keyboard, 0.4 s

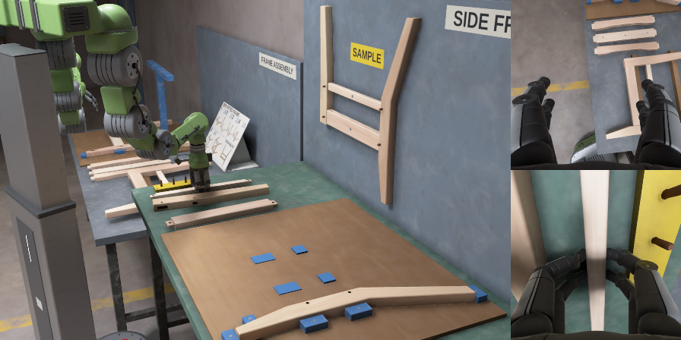R -233 811 1949, 0 100 0, -34 0 94, 21, tips 18 -17 145, 18 19 146, -18 19 146, -18 -18 146. L -784 584 2338, -12 88 47, 97 0 24, 126, tips 18 74 147, 18 -74 147, -18 -74 147, -18 74 147. Base. Camera 1646, -1 36 93, 100 3 0

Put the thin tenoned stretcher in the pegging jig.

R> d5 r44 s7 e1 x15
